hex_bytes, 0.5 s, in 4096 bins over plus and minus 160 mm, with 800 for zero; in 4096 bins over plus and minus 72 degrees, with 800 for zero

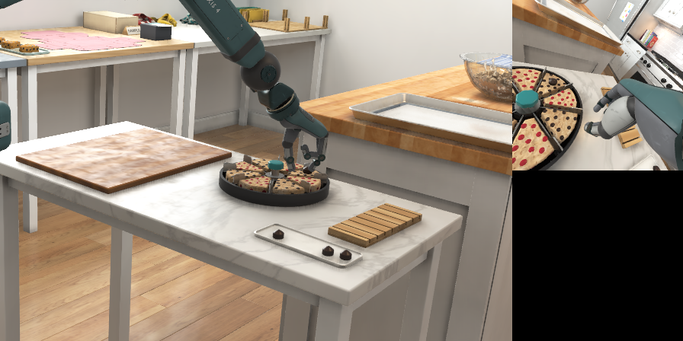R 130 440 1472, -3 98 18, 98 -1 19, 15, tips 15 26 125, 16 68 125, 6 44 74. Base. Camera 534, 2 30 95, 100 -8 0

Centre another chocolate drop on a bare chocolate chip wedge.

2E05736AC7D77E68D0D88800800800800800800800800800800800800
